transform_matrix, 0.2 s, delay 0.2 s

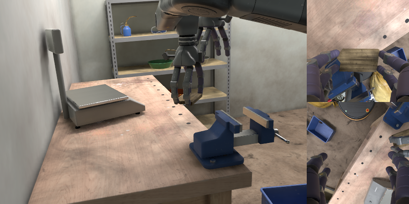R 617 7 278, 0 0 -100, 0 100 0, 151, tips 22 -87 176, 22 87 176, -22 87 176, -22 -87 176. L 563 215 167, 1 0 -100, 32 -95 1, 97, tips 22 61 176, 22 -56 176, -22 -61 176, -22 61 176. Camera -66 954 447, 71 -64 -29, -68 -73 -6
right matrix: -1.000 -0.001 -0.001 0.617 -0.001 1.000 0.000 0.007 0.001 0.000 -1.000 0.278; gripper: 0.151; thumb: 0.022 -0.087 0.176; index: 0.022 0.087 0.176; middle: -0.022 0.087 0.176; ring: -0.022 -0.087 0.176
left matrix: 0.946 0.323 0.011 0.563 0.323 -0.946 -0.003 0.215 0.009 0.007 -1.000 0.167; gripper: 0.097; thumb: 0.022 0.061 0.176; index: 0.022 -0.056 0.176; middle: -0.022 -0.061 0.176; ring: -0.022 0.061 0.176

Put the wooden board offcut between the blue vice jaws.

right matrix: -1.000 0.000 0.000 0.617 0.000 1.000 0.000 0.007 0.000 0.000 -1.000 0.278
left matrix: 0.808 0.590 0.005 0.469 0.590 -0.808 0.003 0.200 0.006 0.000 -1.000 0.173; gripper: 0.083; thumb: 0.022 0.056 0.176; index: 0.022 -0.047 0.176; middle: -0.022 -0.053 0.177; ring: -0.022 0.052 0.176
